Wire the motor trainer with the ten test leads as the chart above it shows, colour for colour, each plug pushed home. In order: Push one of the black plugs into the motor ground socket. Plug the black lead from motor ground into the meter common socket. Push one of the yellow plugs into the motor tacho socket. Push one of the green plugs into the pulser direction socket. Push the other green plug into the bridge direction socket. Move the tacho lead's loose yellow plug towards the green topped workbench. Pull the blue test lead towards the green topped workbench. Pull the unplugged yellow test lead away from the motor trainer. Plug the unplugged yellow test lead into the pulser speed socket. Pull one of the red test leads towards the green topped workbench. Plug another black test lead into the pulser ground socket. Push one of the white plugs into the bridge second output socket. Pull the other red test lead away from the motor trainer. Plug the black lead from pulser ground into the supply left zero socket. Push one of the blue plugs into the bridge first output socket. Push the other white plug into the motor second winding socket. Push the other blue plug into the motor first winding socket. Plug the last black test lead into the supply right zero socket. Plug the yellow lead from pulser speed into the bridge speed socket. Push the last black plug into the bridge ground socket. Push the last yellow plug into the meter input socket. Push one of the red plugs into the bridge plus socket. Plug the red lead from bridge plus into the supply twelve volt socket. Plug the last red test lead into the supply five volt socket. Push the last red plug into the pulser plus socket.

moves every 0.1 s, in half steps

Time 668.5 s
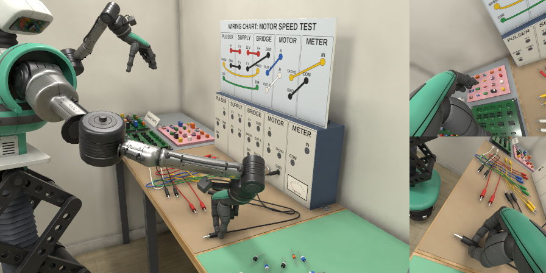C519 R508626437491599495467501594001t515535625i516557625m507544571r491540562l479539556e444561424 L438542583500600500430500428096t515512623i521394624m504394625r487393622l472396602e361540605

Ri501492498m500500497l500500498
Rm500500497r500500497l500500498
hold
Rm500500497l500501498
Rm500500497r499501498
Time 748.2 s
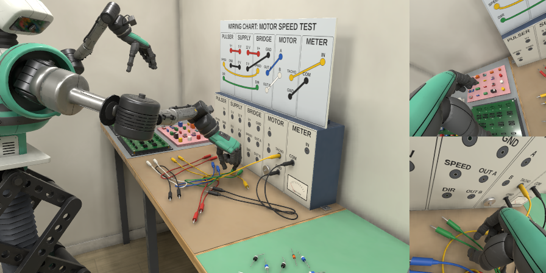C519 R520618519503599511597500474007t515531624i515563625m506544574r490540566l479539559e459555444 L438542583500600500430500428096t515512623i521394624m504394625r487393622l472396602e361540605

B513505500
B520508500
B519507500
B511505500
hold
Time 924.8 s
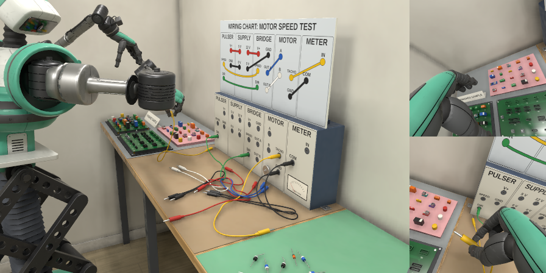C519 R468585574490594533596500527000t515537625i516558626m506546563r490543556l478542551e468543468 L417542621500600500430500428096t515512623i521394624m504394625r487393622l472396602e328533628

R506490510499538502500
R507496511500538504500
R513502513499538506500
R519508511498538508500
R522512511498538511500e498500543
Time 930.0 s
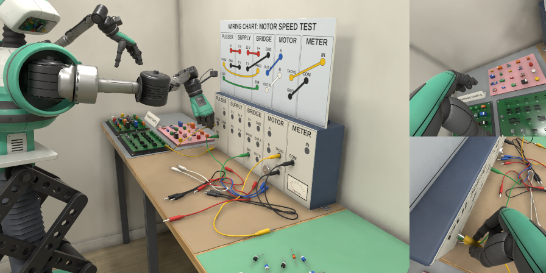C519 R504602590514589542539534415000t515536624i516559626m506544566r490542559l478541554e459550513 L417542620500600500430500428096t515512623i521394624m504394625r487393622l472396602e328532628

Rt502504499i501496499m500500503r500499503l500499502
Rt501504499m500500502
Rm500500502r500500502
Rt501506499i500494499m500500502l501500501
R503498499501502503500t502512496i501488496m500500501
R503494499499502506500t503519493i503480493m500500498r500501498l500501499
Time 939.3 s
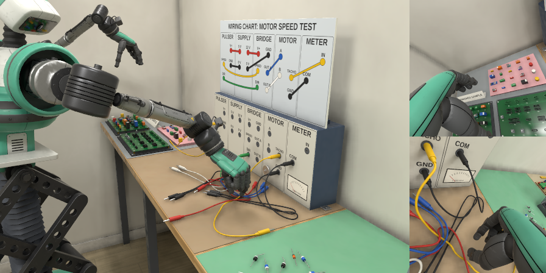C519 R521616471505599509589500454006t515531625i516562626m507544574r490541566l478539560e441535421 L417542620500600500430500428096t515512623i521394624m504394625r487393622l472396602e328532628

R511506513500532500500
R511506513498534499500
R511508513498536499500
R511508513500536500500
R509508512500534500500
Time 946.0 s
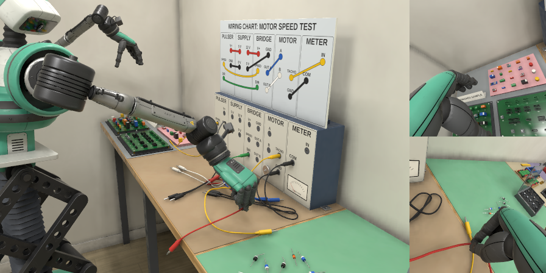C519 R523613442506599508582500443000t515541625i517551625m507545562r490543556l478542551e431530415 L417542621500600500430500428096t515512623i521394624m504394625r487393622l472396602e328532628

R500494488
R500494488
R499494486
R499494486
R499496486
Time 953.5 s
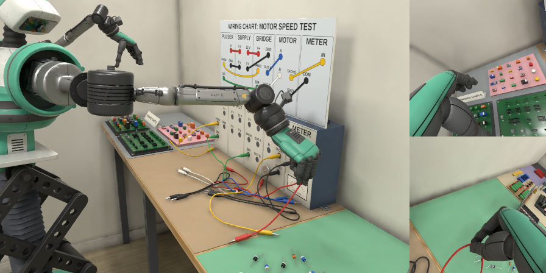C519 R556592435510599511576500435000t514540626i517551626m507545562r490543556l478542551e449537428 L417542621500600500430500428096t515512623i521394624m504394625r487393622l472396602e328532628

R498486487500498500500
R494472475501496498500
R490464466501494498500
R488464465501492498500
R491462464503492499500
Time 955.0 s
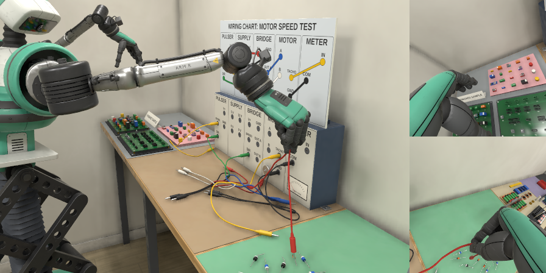C519 R543565420513597519584499446000t514540626i517551626m507545562r490543556l478542551e433532416 L417542621500600500430500428096t515512623i521394624m504394625r487393622l472396602e328532628

R471458494503494499500
R471458494504494498500
R472460493504496498500
R472462493503496499500
R476466493503496499500
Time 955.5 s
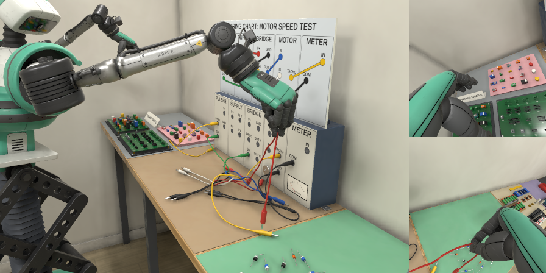C519 R536555418514597521587499450000t514540626i517551626m507545562r490543556l478542551e427531412 L417542621500600500430500428096t515512623i521394624m504394625r487393622l472396602e328532628

R484476495
hold
hold
hold
hold
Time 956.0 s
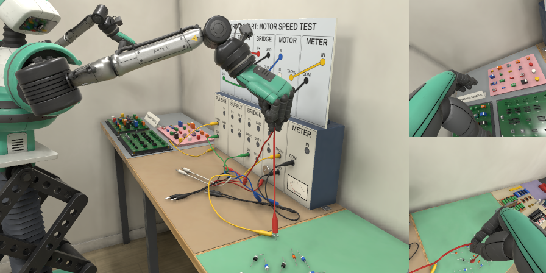C519 R534553418514597522587499451000t514540626i517551626m507545562r490543556l478542551e425531412 L418542621500600500430500428096t515512623i521394624m504394625r487393622l472396602e328532628

hold
hold
hold
hold
hold
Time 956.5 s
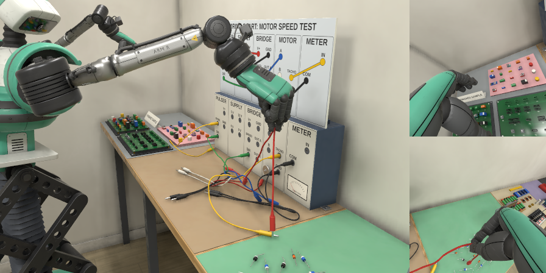C519 R534553418514597522587499451000t514540626i517551626m507545562r490543556l478542551e425531412 L417542621500600500430500428096t515512623i521394624m504394625r487393622l472396602e328532628

hold
hold
hold
hold
hold
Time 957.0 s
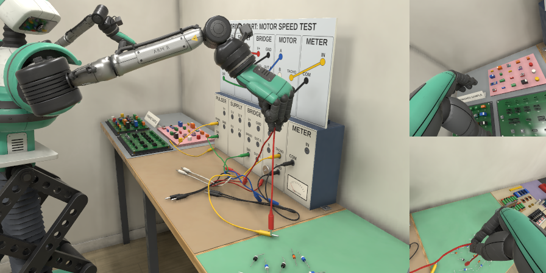C519 R534553418514597522587499451000t514540626i517551626m507545562r490543556l478542551e425531412 L417542621500600500430500428096t515512623i521394624m504394625r487393622l472396602e328532628

hold
hold
hold
hold
hold
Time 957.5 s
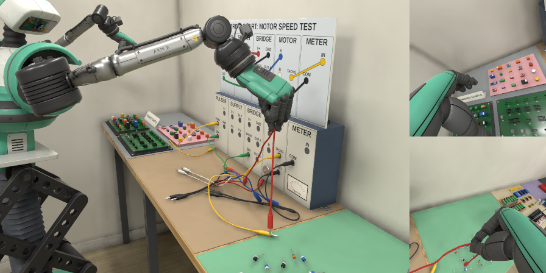C519 R534553418514597522587499451000t514540626i517551626m507545562r490543556l478542551e425531412 L417542621500600500430500428096t515512623i521394624m504394625r487393622l472396602e328532628

hold
hold
hold
R485502494
R471506485
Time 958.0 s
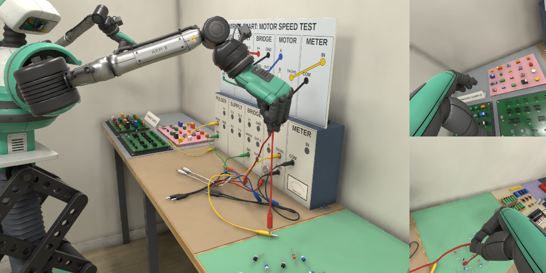C519 R533553417514597522587499451000t514540626i517551626m507545562r490543556l478542551e424531411 L418542621500600500430500428096t515512623i521394624m504394625r487393622l472396602e328532628

R461508479
R460508481502502501500
R460508481
R462510482
R462510482
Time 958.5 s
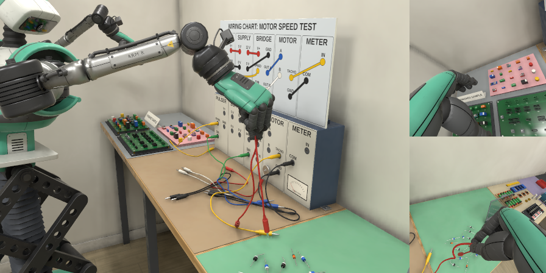C519 R524556413514596523586500450000t514540626i517551626m507545562r490543556l478542551e414531408 L417542621500600500430500428096t515512623i521394624m504394625r487393622l472396602e328532628

R461508484
R460508485
R459508487
R458508492499500502500
R458506496496500502500e461512495
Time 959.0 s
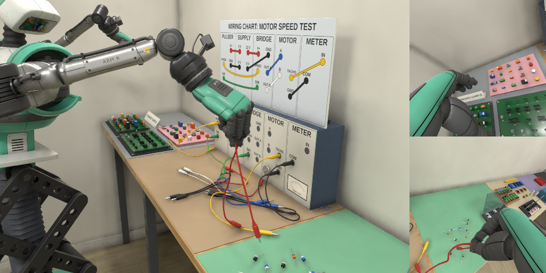C519 R514558410514596523587500450000t514540626i517551626m507545562r490543556l478542551e404532406 L417542621500600500430500428096t515512623i521394624m504394625r487393622l472396602e328532628

R457506498e463510496
R457506498496498502500
R457506498
R457506498498498503500
R459506499
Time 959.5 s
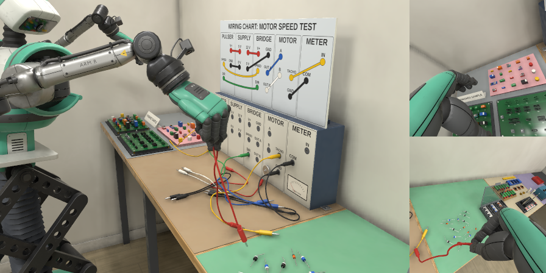C519 R502560409511597520587500451000t514540626i517551626m507545562r490543556l478542551e393534405 L417542621500600500430500428096t515512623i521394624m504394625r487393622l472396602e328532628

R463506499497498501500
R477504500
R491500499499500502500
hold
hold
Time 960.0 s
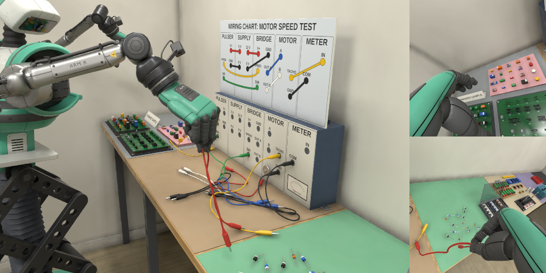C519 R498561409511598519587500451000t514540626i517551626m507545562r490543556l478542551e389534405 L417542621500600500430500428096t515512623i521394624m504394625r487393622l472396602e328532628

hold
hold
hold
hold
hold
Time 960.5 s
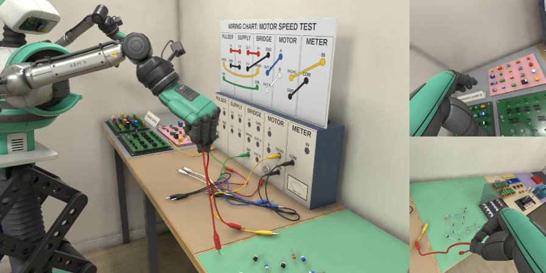C519 R498561409511598519587500451000t514540626i517551626m507545562r490543556l478542551e389534405 L417542621500600500430500428096t515512623i521394624m504394625r487393622l472396602e328532628

hold
hold
hold
hold
hold
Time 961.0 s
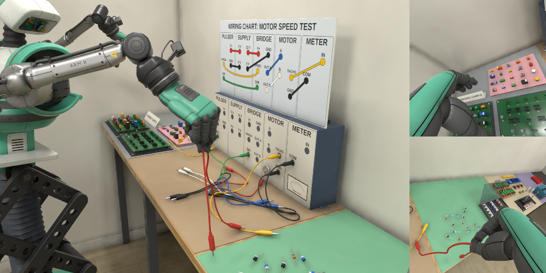C519 R498561409511598519587500451000t514540626i517551626m507545562r490543556l478542551e389534405 L417542621500600500430500428096t515512623i521394624m504394625r487393622l472396602e328532628

hold
hold
hold
hold
hold
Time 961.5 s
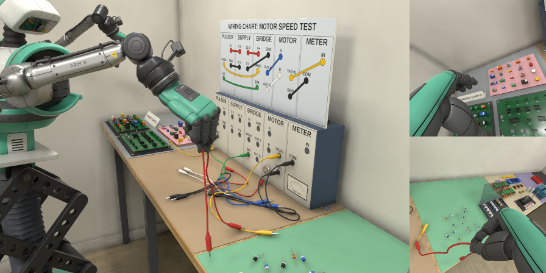C519 R498561409511598519587500451000t514540626i517551626m507545562r490543556l478542551e389534405 L417542621500600500430500428096t515512623i521394624m504394625r487393622l472396602e328532628

hold
hold
hold
hold
hold
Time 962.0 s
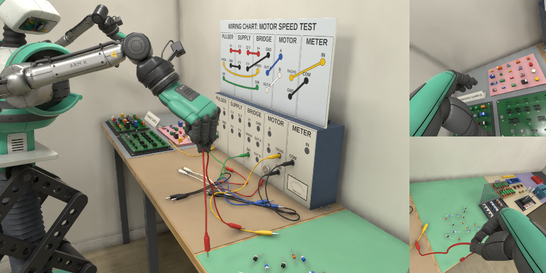C519 R498561409511598519587500451000t514540626i517551626m507545562r490543556l478542551e389534405 L417542621500600500430500428096t515512623i521394624m504394625r487393622l472396602e328532628

hold
hold
hold
R507484509501496498500e517518499
R514468520501490498500e527526498
R519458527503486499500e536516498
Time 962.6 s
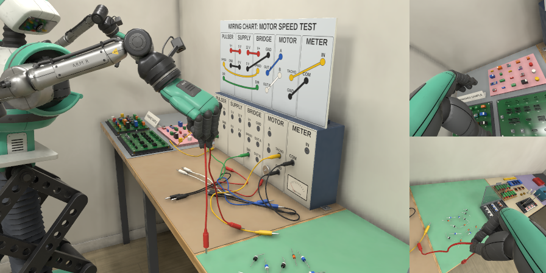C519 R499558411511597520589499454000t514540626i517551626m507545562r490543556l478542551e392537405 L417542621500600500430500428096t515512623i521394624m504394625r487393622l472396602e328532628

R519456530503486499500
R521454531503486499500
R520454533503486499500
R514460539503484499500
R507466544503482499500
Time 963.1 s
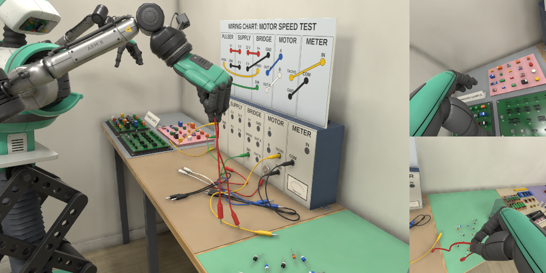C519 R503548418509597523593500464000t514540626i517551626m507545562r490543556l478542551e400535405 L417542621500600500430500428096t515512623i521394624m504394625r487393622l472396602e328532628

R501470549503480499500
R498472550503480499500
R496474554503478499500
R494476552503478499500
R494476552503478499500
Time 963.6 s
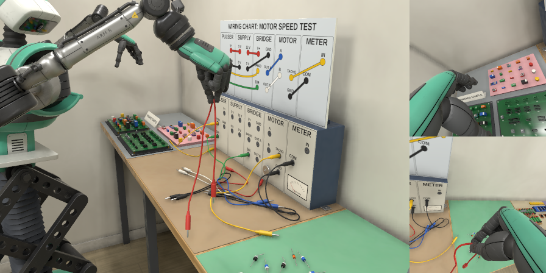C519 R503540432504596526599500483000t514540626i517551626m507545562r490543556l478542551e405534406 L417542621500600500430500428096t515512623i521394624m504394625r487393622l472396602e328532628

R496476554503480499500
R493482554503480499500
R489486554503480499500
R482492554502480501500
R480496553500480500500
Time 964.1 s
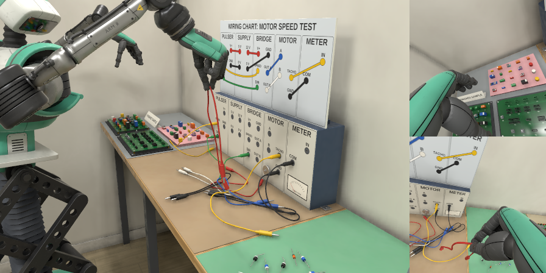C519 R501536446500596528600500501000t514540626i517551626m507545562r490543556l478542551e410534406 L417542621500600500430500428096t515512623i521394624m504394625r487393622l472396602e328532628

R479498555500480500500
R480498553500480500500
R480500549500482500500e511508502
R483500541500486500500e511510502
R489500526502490501500
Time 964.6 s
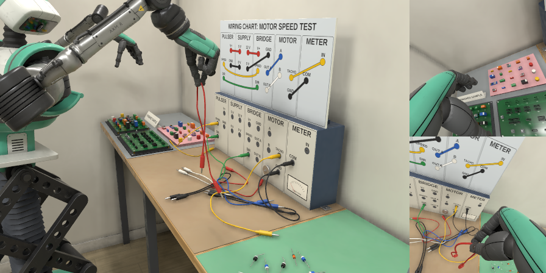C519 R496536459496596527599499517000t514540626i517551626m507545562r490543556l478542551e412536407 L417542621500600500430500428096t515512623i521394624m504394625r487393622l472396602e328532628

R497500510502496501500
hold
hold
hold
hold
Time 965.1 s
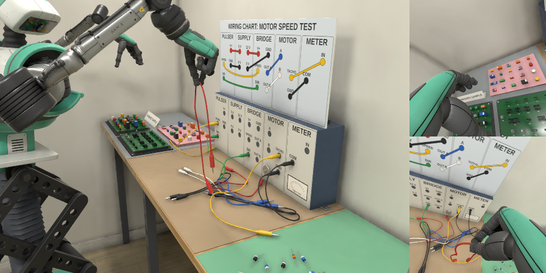C519 R495536460495596528598500519000t514540626i517551626m507545562r490543556l478542551e413536407 L417542621500600500430500428096t515512623i521394624m504394625r487393622l472396602e328532628

hold
hold
hold
hold
hold
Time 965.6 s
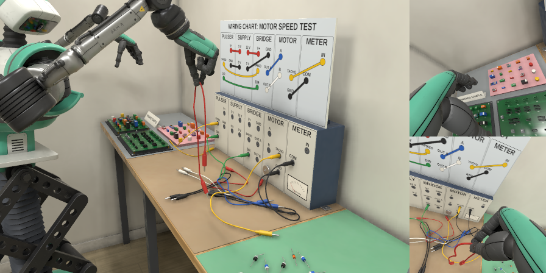C519 R495536460495596528598500519000t514540626i517551626m507545562r490543556l478542551e413536407 L417542621500600500430500428096t515512623i521394624m504394625r487393622l472396602e328532628

hold
hold
hold
hold
hold
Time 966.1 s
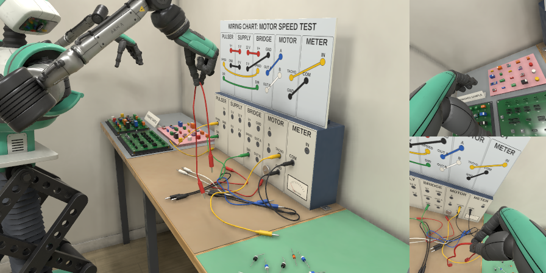C519 R495536460495596528598500519000t514540626i517551626m507545562r490543556l478542551e413536407 L417542621500600500430500428096t515512623i521394624m504394625r487393622l472396602e328532628

hold
hold
hold
hold
hold
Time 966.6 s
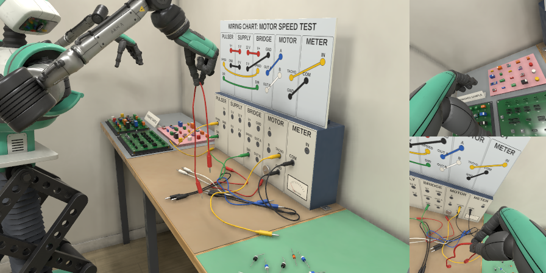C519 R495536460495596528598500519000t514540626i517551626m507545562r490543556l478542551e413536407 L417542621500600500430500428096t515512623i521394624m504394625r487393622l472396602e328532628

hold
hold
hold
hold
hold
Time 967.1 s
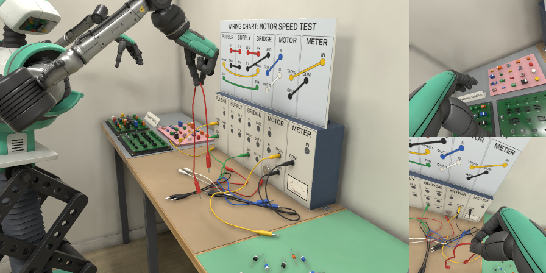C519 R495536460495596528598500519000t514540626i517551626m507545562r490543556l478542551e413536407 L417542621500600500430500428096t515512623i521394624m504394625r487393622l472396602e328532628

hold
hold
hold
hold
hold
hold
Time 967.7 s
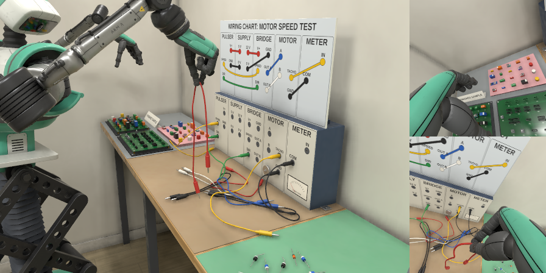C519 R495536460495596528598500519000t514540626i517551626m507545562r490543556l478542551e413536407 L417542621500600500430500428096t515512623i521394624m504394625r487393622l472396602e328532628

R480502509498498499500
R462506517498494499500
R451508520496492500500
R450510521496492500500
R453518521496494500500
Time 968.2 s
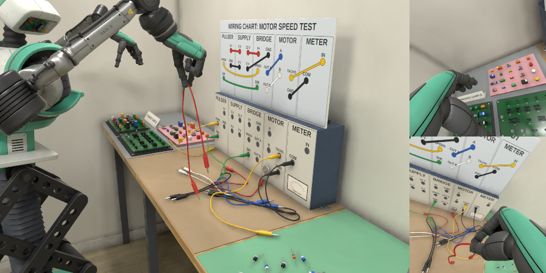C519 R487538464495597525597499523000t514540626i517551626m507545562r490544556l478542551e408537406 L417542621500600500430500428096t515512623i521394624m504394625r487393622l472396602e328532628

R458528519496494500500
R471540513
R481548508497496498500
R491552499497498498500
R499550490496502500500e475516499
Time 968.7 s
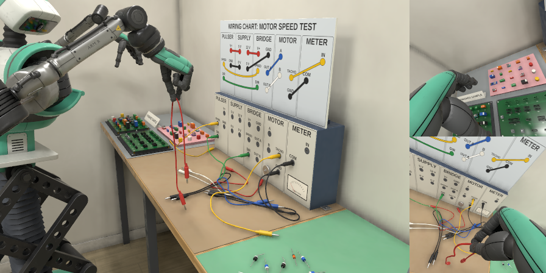C519 R480548467495598521596499526000t514540626i517551626m507545562r490544556l478542551e399541405 L417542621500600500430500428096t515512623i521394624m504394625r487393622l472396602e328532628

R509546477496506500500
R515540467496508500500
R518538462496508500500
R518536462496508500500
R518534462497510498500
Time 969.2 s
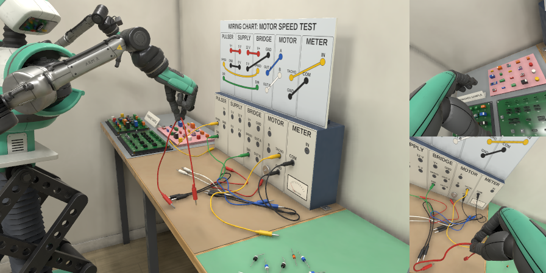C519 R484559459496598518598500521000t514540626i517551626m507545562r490544556l478542551e394542405 L417542621500600500430500428096t515512623i521394624m504394625r487393622l472396602e328532628

R518534462497510498500
R519534460497510498500
R519536460496510500500
R518536462496510500500e493508500
R519538465496510500500
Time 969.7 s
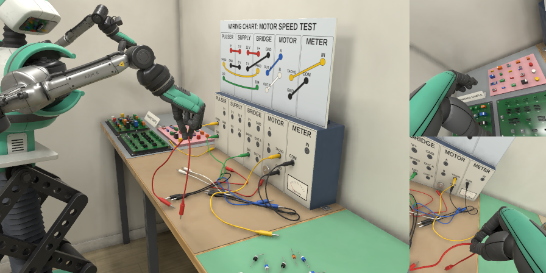C519 R488567450498599516599500513000t514540626i517551626m507545562r490544556l478542551e391543405 L417542621500600500430500428096t515512623i521394624m504394625r487393622l472396602e328532628

R519538465497510498500
R519540465497510498500
R519540465498512499500
R519540467498512499500
R519540467498512499500
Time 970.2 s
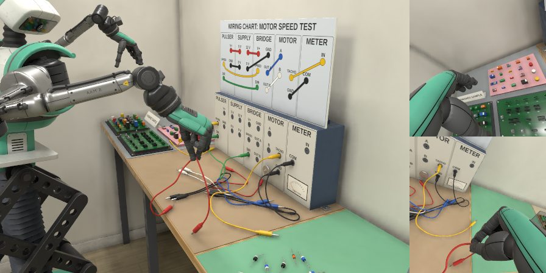C519 R493579440500599513600499502000t514540626i517551626m507545562r490544556l478542551e390544405 L417542621500600500430500428096t515512623i521394624m504394625r487393622l472396602e328532628

R519540467497512501500
R519540467497512501500e507506500
R521540468498512499500e509512501
R521542468498512499500
R519542467498512499500
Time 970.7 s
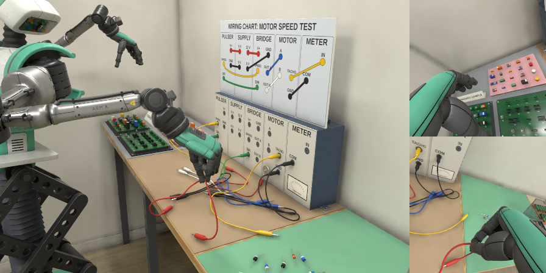C519 R499590431501599512600500492000t514541626i517551626m507545562r490544556l478542551e392545405 L417542621500600500430500428096t515512623i521394624m504394625r487393622l472396602e328533628

R519540467498512499500
R520540470498510499500
R521544473498510499500
R522546476498508499500e518512501
R522546478498508499500e520518502
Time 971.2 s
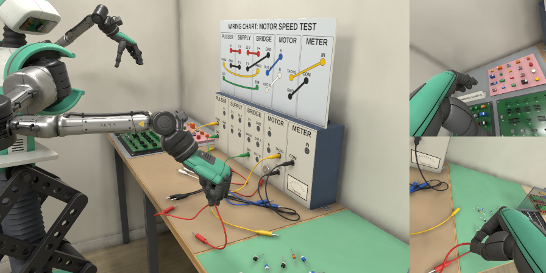C519 R504601424503599511599499483000t514541626i517551626m507545562r490544556l478542551e396547405 L417542621500600500430500428096t515512623i521394624m504394625r487393622l472396602e328532628

R523548481500506500500
R521548485500506500500
R521550485500506500500
R521548485498506499500
R522546483498506499500
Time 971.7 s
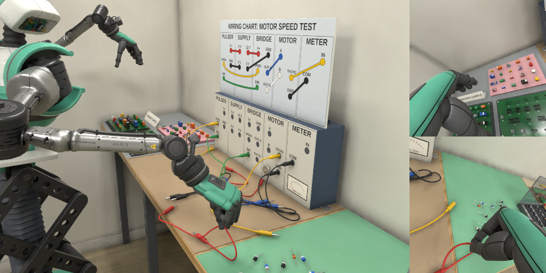C519 R509612420503599511598500478000t514541626i517551626m507545562r490544556l478542551e402550406 L417542621500600500430500428096t515512623i521394624m504394625r487393622l472396602e328532628

R521544485e525516505
R520538486500504500500e522518506 Le502506501
R512524491
hold
R498502499
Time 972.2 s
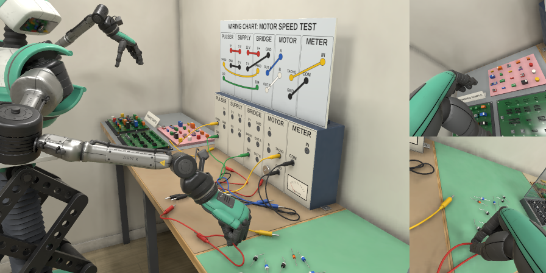C519 R513621417503599510597500475000t514540626i517551626m507545562r490544556l478542551e407553407 L418542621500600500430500428096t515512623i521394624m504394625r487393622l472396602e328533628

hold
hold
hold
R500506500
R500512500t502515494i502487495m500499502r500499502l500499501
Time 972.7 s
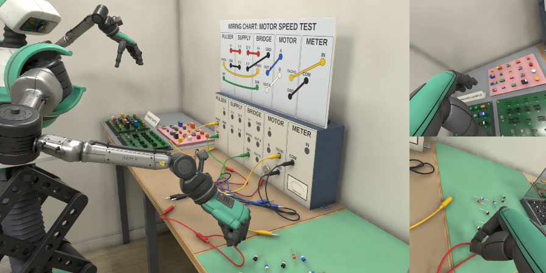C519 R513622417503599510597500475000t514540626i517551626m507545562r490544556l478542551e407553407 L417542621500600500430500428096t515512623i521394624m504394625r487393622l472396602e328533628

R500512500t501502498i500500499m500499506r500499503l501499503
R500508500t501492499i499510500m500498508r500497508l501497506
R500498500t502491499i499512500m500500506r500498505l501498505
R500488500t502490499i499513499r500499503l500499503
R498472499t500495500i499506500m500500502r500500502l500500502
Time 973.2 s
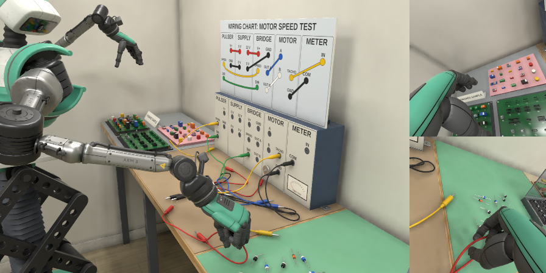C519 R513623417503599510597500475003t515533624i516560625m507544570r490541562l479539556e407553407 L417542621500600500430500428096t515512623i521394624m504394625r487393622l472396602e328533628

R497460501t500499500i500501500m500500502
R496456511500494500500i500499501r500500502l500500502
R493462524500488500500m499500502r500500502
R489476533500474500500l501500502
R485490540500462500500m500500502e491502499
